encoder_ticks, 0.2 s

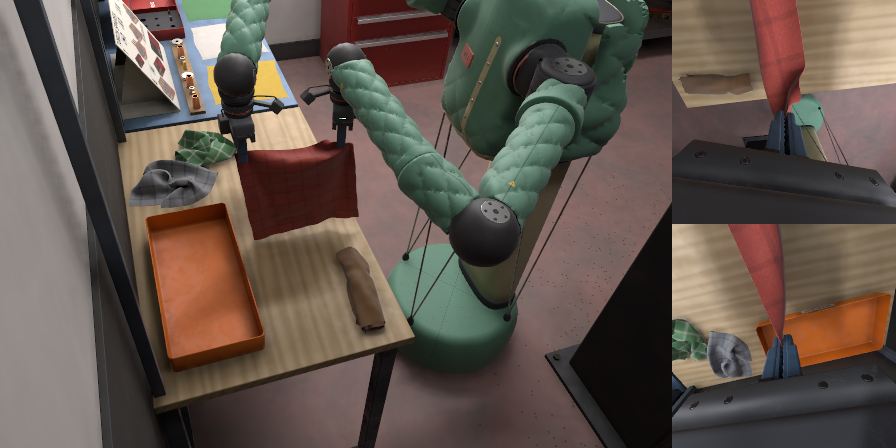R joints 108 14 -106 87 -72 77 -111, 805 122 1137, 0 5 -100, 0 100 5, 2. L joints 92 47 -83 131 96 -95 -115, 566 124 1137, 0 0 -100, -33 -94 0, 3. Torso joints 733. Base. Camera 967 1176 2011, -25 -65 -72, -95 31 5
3271,2206,839,3039,1231,2921,782,2,3097,2580,1099,3535,3142,961,740,3,733,0,0,2048

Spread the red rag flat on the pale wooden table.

3265,2229,830,3056,1230,2904,774,0,3086,2558,1090,3534,3121,971,741,6,733,0,0,2048
